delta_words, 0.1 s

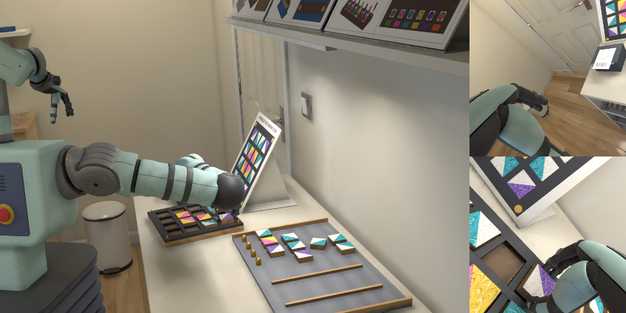R -82 675 1596, 1 100 0, 93 -1 36, 35, tips 13 16 104, 18 63 105, 3 64 105. L -546 338 1645, 0 100 0, -24 0 -97, 81, tips 13 10 103, 18 -89 104, 3 -90 105. Base. Camera 717, -2 29 96, 100 8 0

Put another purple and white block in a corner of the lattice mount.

R left 1 down 4 close 15t501513497i500490498m500495499 L away 1 B500500500
